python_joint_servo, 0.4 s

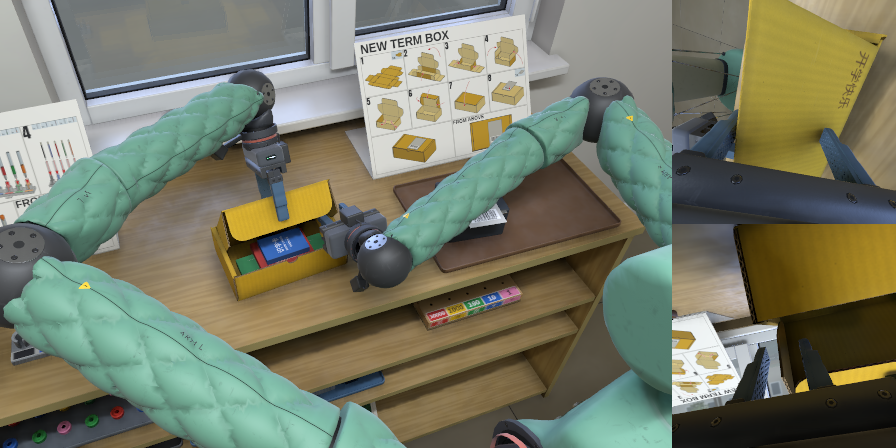R joints 95 14 -101 123 20 -99 105, 683 159 107, 94 9 -33, -9 100 -1, 36. L joints 114 47 -113 100 125 -98 -37, 712 264 133, -43 -3 -90, 90 7 -44, 90. Torso joints 449. Base. Camera -72 435 901, 65 -24 -72, -34 -94 1
right.servo_j([1.660, 0.241, -1.771, 2.148, 0.347, -1.729, 1.827])
right.gripper.move(0.036)
left.servo_j([1.990, 0.819, -1.979, 1.740, 2.182, -1.711, -0.650])
left.gripper.move(0.090)
torso.move(0.449)
base.move(0.000, 0.000, 0.000)

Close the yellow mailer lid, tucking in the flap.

right.servo_j([1.661, 0.241, -1.767, 2.164, 0.351, -1.746, 1.827])
left.servo_j([1.989, 0.820, -1.980, 1.743, 2.177, -1.705, -0.647])
